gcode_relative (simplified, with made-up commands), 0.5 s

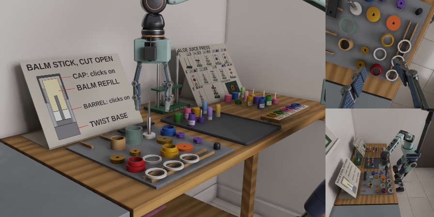R 439 529 181, 0 0 -100, -82 -57 0, 70. Base. Camera -266 1267 441, 65 -72 -26, -74 -67 1

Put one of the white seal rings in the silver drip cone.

G91 G1 X-0.7 Y0.6 Z-35.3
